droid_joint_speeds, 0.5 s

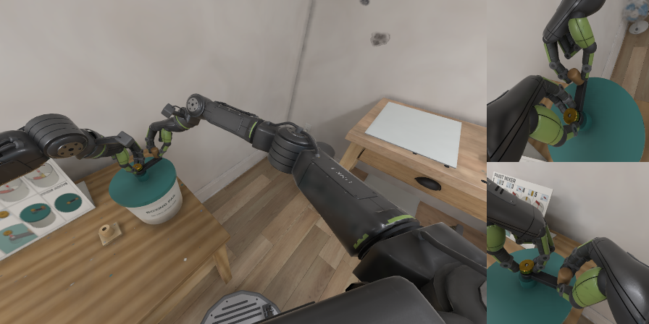R joints 81 0 -75 44 110 -51 -8, 591 156 232, -30 45 -84, 68 72 15, 15, tips 15 32 124, 22 63 125, 7 61 125, -10 43 56, -22 41 51. L joints 95 55 -92 107 67 -63 47, 536 213 231, -1 0 -100, -98 20 1, 20, tips 15 -31 124, 24 -66 125, 6 -66 125, -10 -40 63, -21 -39 56. Torso joints 470. Base. Camera 104 -19 621, 68 -18 -72, -25 -97 0

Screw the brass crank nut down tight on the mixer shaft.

[0.00, 0.00, 0.00, 0.00, 0.01, 0.00, 0.00, 1.00, -0.004, -0.002, 0.000, 0.000, 0.000, 0.000, 0.000, 0.000, 0.000, 0.000, 0.000, 0.000, 0.000, 0.000, 0.000, -0.12, -0.05, 0.15, -0.59, 1.31, 0.09, -2.45, 0.95, 0.000, 0.000, 0.000, -0.002, 0.003, 0.000, 0.000, 0.002, 0.000, 0.000, -0.002, -0.009, -0.001, 0.000, -0.005, -0.002, 0.000, 0.000, 0.000]
